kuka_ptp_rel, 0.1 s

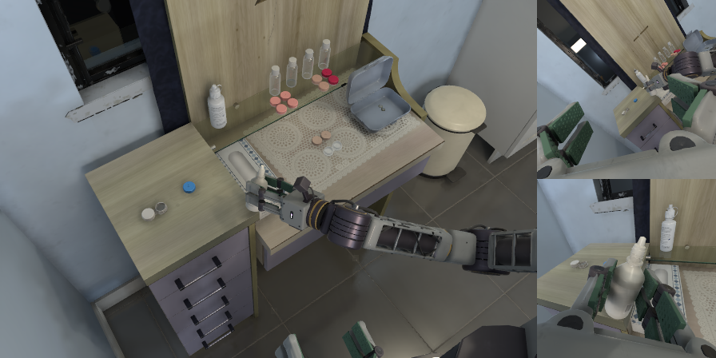R joints 5 23 -4 121 -20 -63 -115, 646 -388 180, 87 -40 -28, -49 -78 -40, 39. L joints 19 7 -18 137 48 -68 144, 483 -36 374, 51 -86 -9, -80 -43 -42, 112. Torso joints 250. Camera 528 164 1089, 10 -54 -84, -98 -19 1

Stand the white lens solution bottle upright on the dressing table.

R: PTP_REL {A1 -3.03, A2 1.33, A3 -0.02, A4 0.94, A5 -2.30, A6 1.46, A7 -0.48}
R: GRIP(32.6)
